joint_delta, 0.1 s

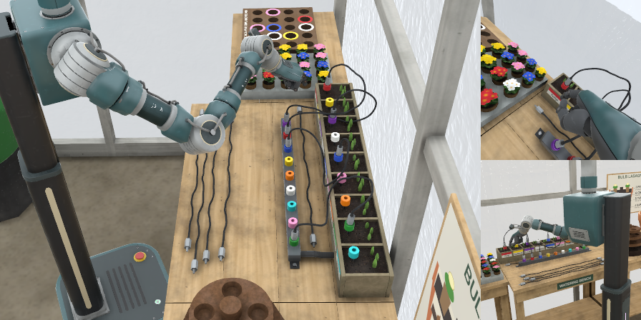R joints 44 14 -41 83 16 -79 50, 662 -28 133, 2 13 -99, 99 -16 0, 0, tips 32 78 94, 28 110 121, 5 40 64, -10 37 59, -22 37 54. Torso joints 763. Base. Camera -40 -1353 1192, 28 69 -67, 92 -40 -3

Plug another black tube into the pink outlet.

R491462486437472553517500t500500500i500500500m500500500r500500500l500500500
